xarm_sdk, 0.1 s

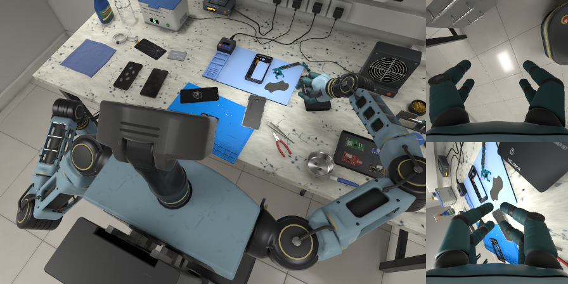R 628 -140 890, 37 60 -71, -37 -60 -71, 10, tips 18 -13 131, 19 13 131, -19 12 131, -19 -12 131. L 190 509 777, 7 13 -99, -45 -88 -14, 83, tips 19 50 131, 19 -50 131, -19 -50 131, -19 50 132. Camera -54 -164 1662, 41 25 -88, 44 -90 -6
right.set_servo_cartesian([628.1, -140.3, 889.6, -135.0, -0.1, -31.3])
right.set_gripper_position(74)
right.move_thumb(18.2, -12.9, 130.8)
right.move_index(18.6, 13.0, 130.7)
right.move_middle(-18.6, 12.3, 131.1)
right.move_ring(-18.6, -12.3, 131.0)
left.set_servo_cartesian([190.1, 508.9, 777.2, -171.7, -0.3, -26.9])
left.set_gripper_position(634)
left.move_thumb(18.6, 49.6, 131.0)
left.move_index(18.6, -49.8, 131.2)
left.move_middle(-18.6, -49.6, 130.9)
left.move_ring(-18.6, 49.9, 131.5)

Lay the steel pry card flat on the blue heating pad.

right.set_servo_cartesian([628.0, -141.7, 890.9, -135.1, 0.2, -31.0])
right.set_gripper_position(76)
right.move_thumb(18.2, -13.2, 130.7)
right.move_index(18.6, 12.4, 130.6)
right.move_middle(-18.6, 12.7, 131.2)
right.move_ring(-18.6, -12.1, 131.1)
left.set_servo_cartesian([190.6, 509.3, 776.8, -171.7, -0.3, -26.9])
left.move_thumb(18.6, 49.8, 131.0)
left.move_index(18.6, -49.8, 131.1)
left.move_middle(-18.6, -49.3, 130.9)
left.move_ring(-18.6, 49.7, 131.5)
